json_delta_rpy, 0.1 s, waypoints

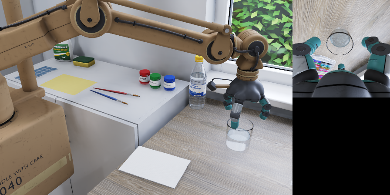R 649 453 877, 0 0 -100, 0 100 0, 104, tips 0 -62 120, 53 31 119, -55 32 119. Camera 872 -366 1353, -51 73 -46, 82 57 -3

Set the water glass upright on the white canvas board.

{"arm": {"position": {"x": 1.9, "y": -2.8, "z": -41.0}, "grip": 0.71, "thumb": {"thumb_x": 0.0, "thumb_y": 3.5, "thumb_z": 0.0}, "index": {"index_x": -4.8, "index_y": -2.5, "index_z": 0.0}, "middle": {"middle_x": 4.3, "middle_y": -2.5, "middle_z": -0.2}}}
